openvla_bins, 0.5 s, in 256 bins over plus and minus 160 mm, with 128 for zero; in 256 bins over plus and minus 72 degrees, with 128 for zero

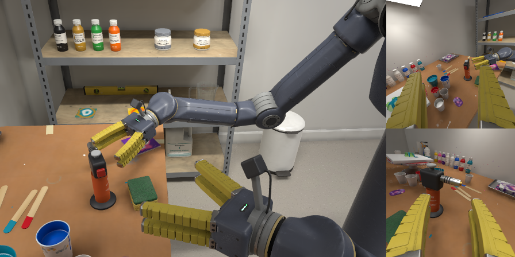R -243 69 928, -65 56 -51, -76 -39 52, 84. L -34 100 534, -82 -26 51, 58 -36 73, 110. Camera 686, 4 -83 -56

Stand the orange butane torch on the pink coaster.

145 161 110 129 117 120 171 128 128 128 128 128 128 255
